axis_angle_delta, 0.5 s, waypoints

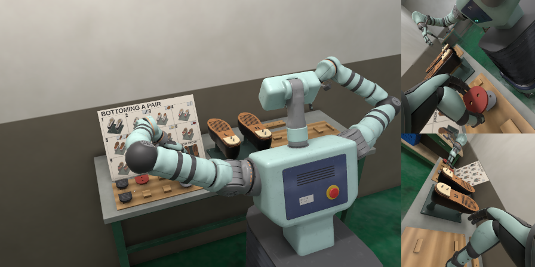R 436 -224 228, 0 0 -100, 57 82 0, 81, tips 12 -10 103, 18 88 104, 3 89 105. L 393 343 115, 0 1 -100, -6 100 1, 50, tips 13 -7 105, 18 -70 105, 3 -71 105. Base. Camera -710 601 913, 82 -27 -51, -33 -94 -4

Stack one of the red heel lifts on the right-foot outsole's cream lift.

right position: 0.0 0.0 0.0; thumb: 0.0 0.0 0.0; middle: 0.0 0.0 0.0
left position: 0.6 -17.0 7.9; rotation: -0.61 0.10 -0.79 1.7; gripper: 3.6; thumb: 0.1 -1.4 -0.1; index: -0.1 0.9 -0.1; middle: 0.0 0.5 -0.1
base: 0.0 0.0 0.0
